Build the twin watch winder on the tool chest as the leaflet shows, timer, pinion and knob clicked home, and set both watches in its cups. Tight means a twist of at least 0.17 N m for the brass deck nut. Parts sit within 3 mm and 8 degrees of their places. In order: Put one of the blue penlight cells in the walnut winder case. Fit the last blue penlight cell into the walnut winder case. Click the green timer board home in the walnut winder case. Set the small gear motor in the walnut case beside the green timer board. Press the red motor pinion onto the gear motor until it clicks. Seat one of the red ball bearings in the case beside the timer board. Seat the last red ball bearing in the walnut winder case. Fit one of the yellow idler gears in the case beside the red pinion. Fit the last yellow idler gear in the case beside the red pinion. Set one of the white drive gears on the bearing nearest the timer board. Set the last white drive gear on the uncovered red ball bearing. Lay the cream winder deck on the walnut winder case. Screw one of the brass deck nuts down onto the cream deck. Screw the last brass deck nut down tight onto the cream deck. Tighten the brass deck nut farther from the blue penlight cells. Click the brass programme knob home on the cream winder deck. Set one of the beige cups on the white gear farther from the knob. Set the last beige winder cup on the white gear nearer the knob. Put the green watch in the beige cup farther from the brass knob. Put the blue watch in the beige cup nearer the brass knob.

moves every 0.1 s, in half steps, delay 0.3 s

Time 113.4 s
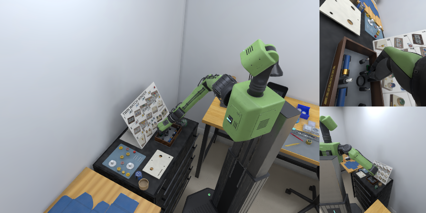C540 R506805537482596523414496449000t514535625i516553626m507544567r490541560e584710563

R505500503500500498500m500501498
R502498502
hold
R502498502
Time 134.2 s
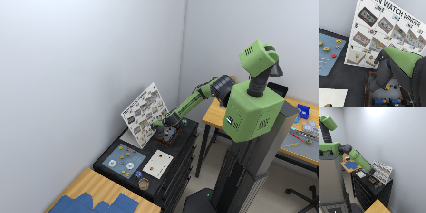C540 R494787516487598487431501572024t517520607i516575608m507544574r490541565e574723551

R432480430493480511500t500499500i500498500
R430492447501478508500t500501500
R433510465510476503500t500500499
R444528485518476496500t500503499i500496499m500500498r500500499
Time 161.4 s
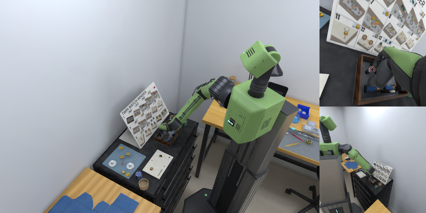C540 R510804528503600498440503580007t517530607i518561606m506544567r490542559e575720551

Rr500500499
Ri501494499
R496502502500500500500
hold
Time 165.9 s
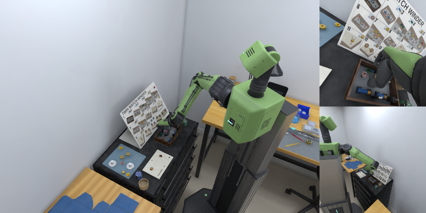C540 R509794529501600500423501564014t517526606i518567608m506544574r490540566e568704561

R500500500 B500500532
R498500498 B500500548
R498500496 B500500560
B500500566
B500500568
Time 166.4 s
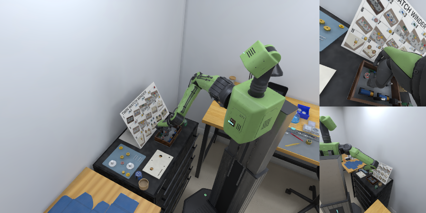C540 R505794523501600500419501559014t517526606i518567608m506544574r490540566e560704556

B500500565
B500500556
B500500542
B500500526
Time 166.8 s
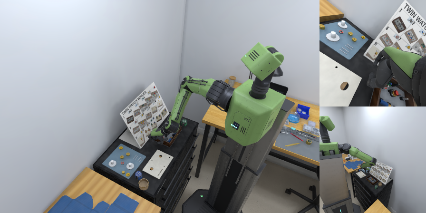C540 R496794503501600500410501544014t517526606i518567608m506544574r490540566e546705547

hold
R501500503
hold
hold
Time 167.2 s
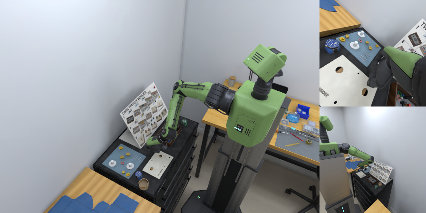C540 R491794486501600501405501531014t517526606i518567608m506544574r490540566e535705537

hold
R477504494501506504500t500498500i499502500
R451508488501514509500i499503500
R427514484502524511500
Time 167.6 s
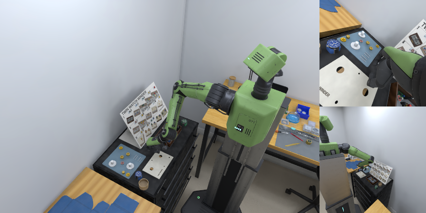C540 R491794486501600500405501532014t517526606i518567608m506544574r490540566e535705537

R412516481502530511500i500501500
R406516479503532509500
R406514479503534505500
R410512480501534503500
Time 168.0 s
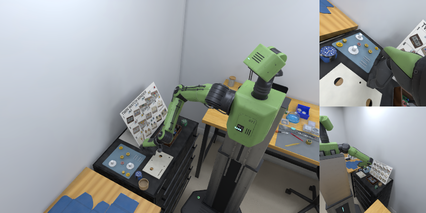C540 R482796485496600501409496541017t517524606i517570608m506544574r490540566e536713532

R411510483500534500500
R415510484499534497500
R421510484497532495500
R439516488496524494500
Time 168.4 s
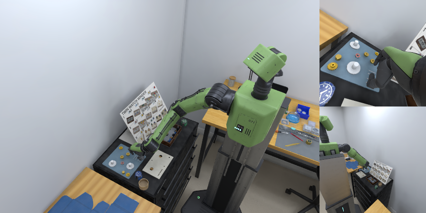C540 R460800479494600504424492564017t517524606i517570608m506544574r490540566e530729509

R458522494495514496500
R478514501496506499500
R493504502
hold
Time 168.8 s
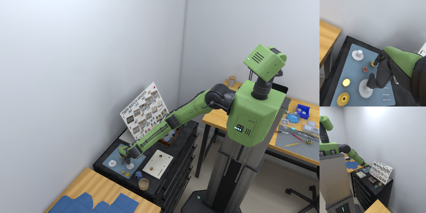C540 R446803476498600503437496578017t517524606i517570608m506544574r490540566e522731494

hold
hold
hold
R500498500
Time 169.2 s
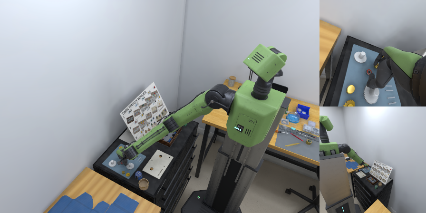C540 R443805476499600501439498579017t517524606i517570608m506544574r490540566e520731489

hold
R500498500
hold
hold
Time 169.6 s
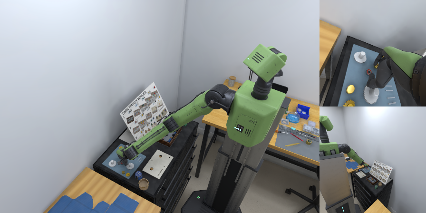C540 R443805476499600502439498579017t517524606i517570608m506544574r490540566e520731490

R500518500498500499500
R502534501494500498500
R503538499495500496500
R501528498497500497500
R500516500
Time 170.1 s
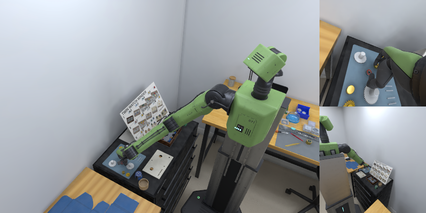C540 R443806476499600501439499579017t517524606i517570608m506544574r490540566e520731489

hold
hold
hold
hold
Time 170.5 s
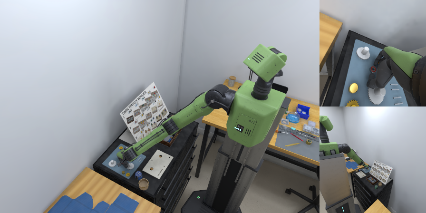C540 R443812476501600498439502579017t517524606i517570607m506544574r490540566e519732485

Rt501503500i500498501
R501502498t501505500i500496501
hold
R503502499i500496501
R503502499500500500500t500502500i501495501
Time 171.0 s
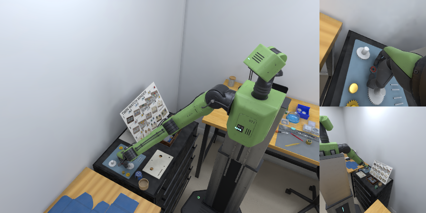C540 R443812476501600498439502579016t517525607i517569607m506544574r490540566e519732485

hold
Rt500502500i501495500
Rt500501500i500499500
Rt500500499i500498499r500500499
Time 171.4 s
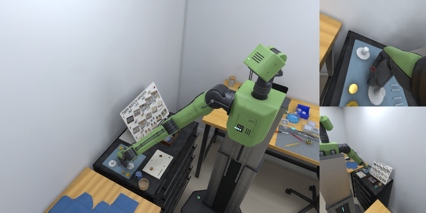C540 R443812476501600498439502579010t518530607i518565608m506544574r490540566e519732486

Rt500502498i500496498m500500497r500500497
Rt500503498
Rt501504498i501495498m500500497r500500497
Ri501495499m500500497r500500497
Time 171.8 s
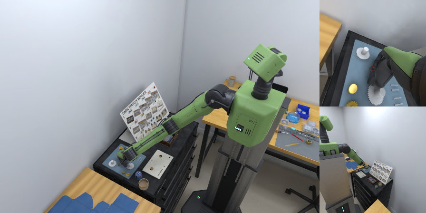C540 R443812476501600498439502579009t517530607i518564608m506544574r490540566e519732485

Rm500500497
Rm500500497r500500497
Rt500504499i501494498m500500497r500501497
R501500498500502500500m500500497
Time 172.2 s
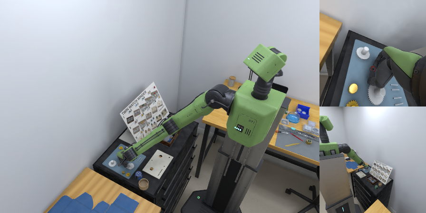C540 R443812476501600498439502579008t518531606i518563607m506544569r490540562e520732485

R501484498502508501500m500500497r500501497
R505466497504512501500
R522448497509504503500m500501498r500501498
R542442495512490502500
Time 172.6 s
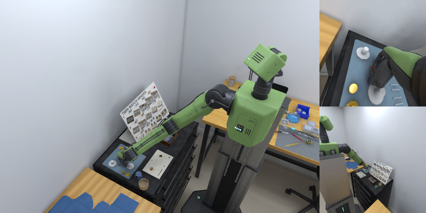C540 R443812476501600498440502580008t518531606i518563608m506544566r490541558e519732486

R553452494510476501500
R555468493506470500500
R555478493504466499500
R553480493504466499500
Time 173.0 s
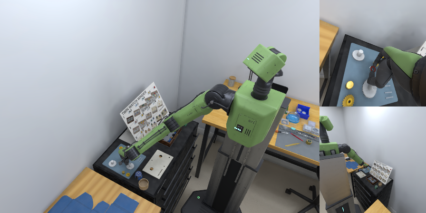C540 R449801475499600505439496579008t518531606i518563608m506545563r490542556e524732497

R553482493503466499500
R556482491501466498500
R558480492501466498500
R558478492501466498500
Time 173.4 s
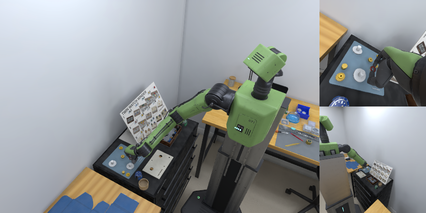C540 R459796474497600507424493564008t518531606i518563608m506545563r490542556e529730507

R558482492501468496500
R555486493499470496500
R544498494497474495500
R531510496499482496500
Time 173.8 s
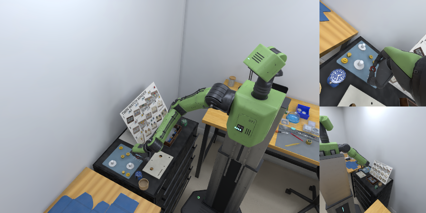C540 R471792473496600508410493543008t518531606i518563608m506545563r490542556e534724520

R516510497499492496500
hold
hold
hold
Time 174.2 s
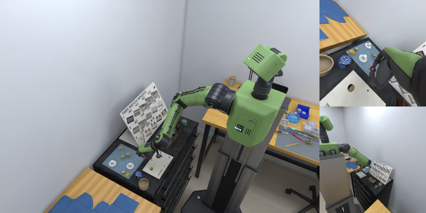C540 R481791472498600507403497524008t518531606i518563608m506545563r490542556e536719527

hold
B500500494
B500500482
R502500501 B500500467
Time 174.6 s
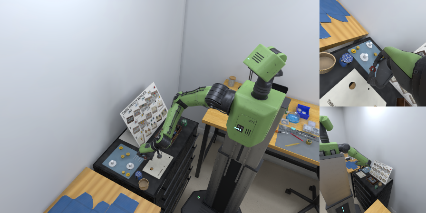C540 R481791472498600506403497524008t518531606i518563608m506545563r490542556e536719527

R501500503 B500500454
B500500444
R501500502 B500500435
R502500502 B500500429
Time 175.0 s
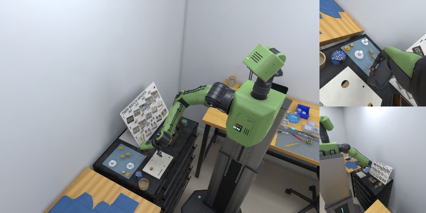C540 R483791483499600507406497533008t518531606i518563608m506545563r490542556e542719533

B500500425
B500500423
B500500424
B500500426
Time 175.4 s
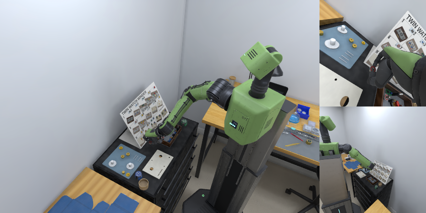C540 R489791507500600507413497549008t518531606i518563608m506545563r490542556e554719543

B500500433
B500500441
B500500451
B500500463
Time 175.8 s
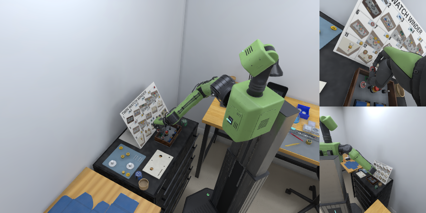C540 R503791533502600506426497567008t518531606i518563608m506545563r490542556e575719555

R498498499 B500500477
B500500490
R497500497
hold
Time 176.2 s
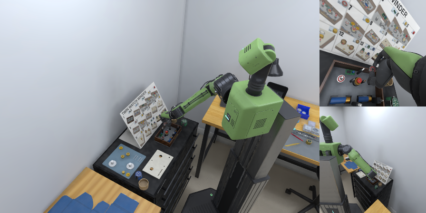C540 R514791548502600506435497576008t518531606i518563608m506545563r490542556e590719560

hold
hold
R513508507498502501500
R525518513495504504500
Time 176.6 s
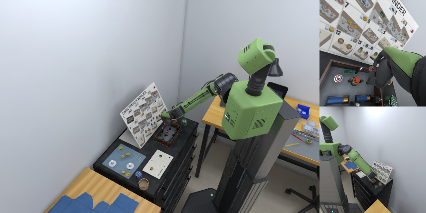C540 R515791548503600506436497577008t518531606i518563608m506545563r490542556e592719560

R535528518491506505500
R538534522490508503500
R531532518492508502500
R518528509494504500500
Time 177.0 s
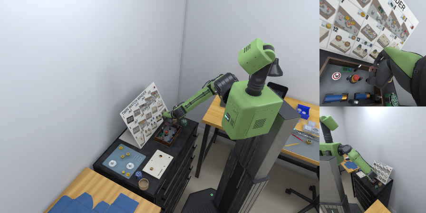C540 R518794550501600503438498578008t518531606i518563608m506545563r490542556e593717561

R507516502
hold
R500500500
R503500501500502500500
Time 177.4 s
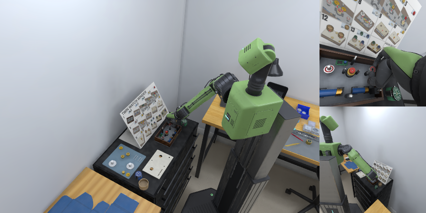C540 R523800553500600498441502581008t518531606i518563608m506545563r490542556e597716562

hold
Rt499504498m500500499r500501499
R499500498
R499506498
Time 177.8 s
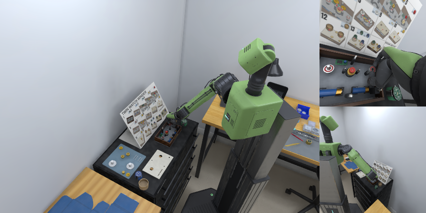C540 R524800553500600498441502581008t518531606i518563608m506545563r490542556e597716562

R497514499497498499500
R497514499
R500510500
R500506500
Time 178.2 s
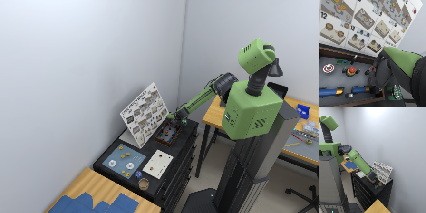C540 R523802553501600497441503581008t517531606i518563608m506545562r490543555e597717561

hold
hold
hold
hold
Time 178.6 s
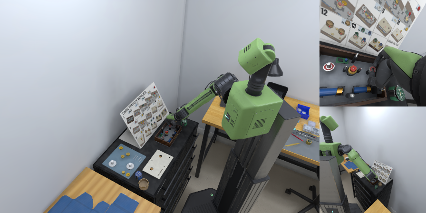C540 R523804553501600497441503581008t517531606i518563608m506545562r490543555e598718560

hold
R502500499
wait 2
R500510500499500498500
R500518500
hold
R502504499
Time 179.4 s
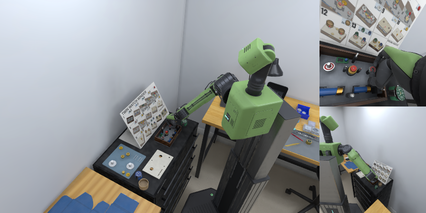C540 R523804553501600497441503581008t517531606i518563608m506545562r490543555e598718560

hold
hold
R500500500
hold
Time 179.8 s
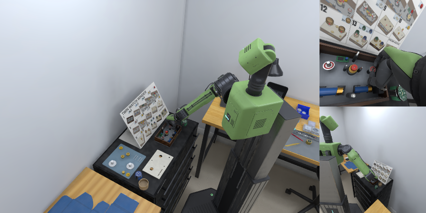C540 R523805553502600496441504581008t517531606i518563608m506545562r490543555e598720559

R500502500
hold
R500500500
hold
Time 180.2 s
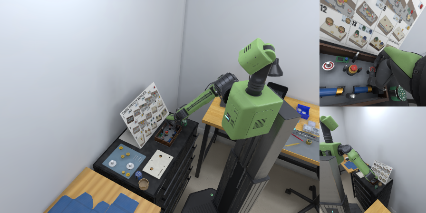C540 R523805553502600496441504581008t517530607i518562608m506545562r490543555e598719559

hold
hold
hold
R500502500t500502499i500497499
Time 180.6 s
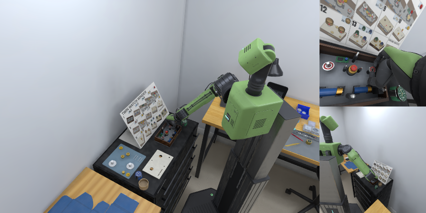C540 R523805553502600497441504581008t517530607i518562608m506545562r490543555e598719559

R502504499t500499500i500499500
R502506499t500498500i500502500
Rt500496501i500503500
Rt500496500i500505500
hold
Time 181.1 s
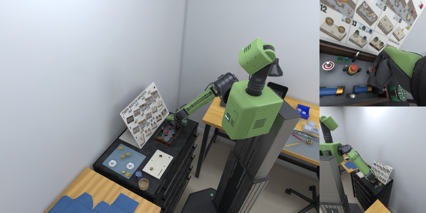C540 R523805553502600496441504581008t517530607i518562608m506545562r490543555e598719559

Ri500505500
Ri499505501
Ri499506501
Ri499506502
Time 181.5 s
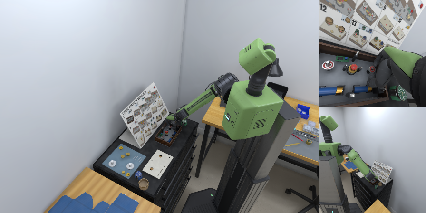C540 R524805553502600496441504581013t517526607i518564607m506545562r490543555e598720559

Ri499506502
Ri500507502
R500496500500498500500
R500480500501494502500
R498466501501488504500i500505501
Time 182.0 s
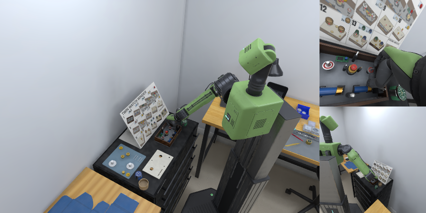C540 R524805553502600496441504581014t517526607i518565607m506545562r490543555e598719559

R500456500503480503500i500501500m500499502r500499502
R501458497503476501500i500497499m500499506r500499505
R501468497501478502500t500501500m500499508r500499505
R501482497498486501500m500499507r500499505
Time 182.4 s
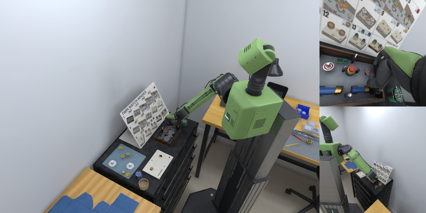C540 R523800554500600498436502577018t517526607i518572609m506545562r490543555e596711566

R501492497500494500500i500498500m500500506r500499505
Rr500499505
Rr500499504
Rm500500501
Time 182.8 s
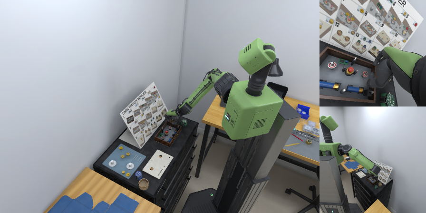C540 R523794553500600498426501568015t517526607i518569608m506543571r490542561e593702571

hold
B500500501
B500500508
B500500521
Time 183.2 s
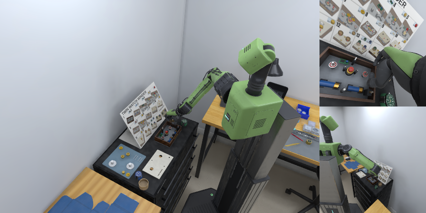C540 R523794553500600498426501567014t517527607i518567608m506543574r490540566e593702571

R499500498 B500500537
R497500497 B500500551
B500500562
B500500569
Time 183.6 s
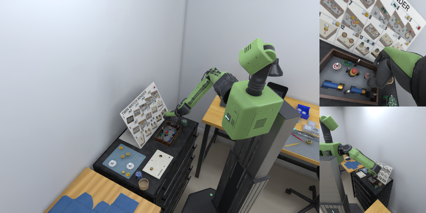C540 R520794549500600498424501564014t517527607i518567608m506543574r490540566e590702570

R500500498 B500500573
B500500573
B500500569
B500500562
